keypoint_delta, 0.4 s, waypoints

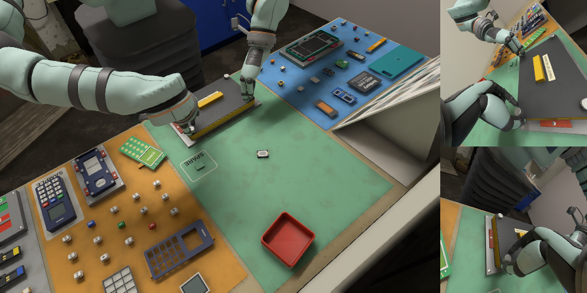R -107 454 400, 0 100 -1, 17 1 99, 11, tips 14 23 105, 13 54 105, 6 38 53. L 36 455 501, 1 100 2, 34 -2 94, 13, tips 13 -22 104, 13 -58 105, 6 -37 57. Base. Camera 500, -7 80 59, 100 9 0

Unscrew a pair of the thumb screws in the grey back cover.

R500500497474500513524500489t499499500i499502500m499499508 L501500500523500480476499513t500500500i500500500m500500505 B500500500
